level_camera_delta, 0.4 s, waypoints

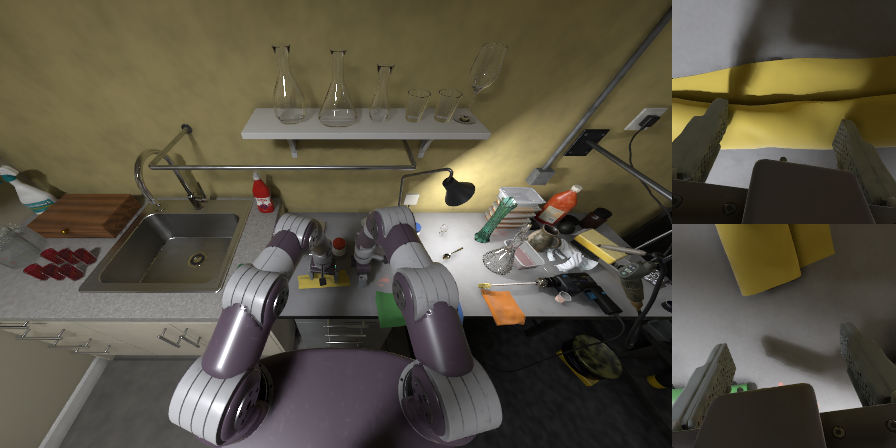R 103 848 473, 0 100 -3, -1 3 100, 91. L -51 866 468, 0 100 0, 99 0 -14, 92. Base. Head 0 48. Camera 1698, 0 74 67, 100 0 0

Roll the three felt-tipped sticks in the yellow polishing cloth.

R500500500 L500501516500499500500 B500500500
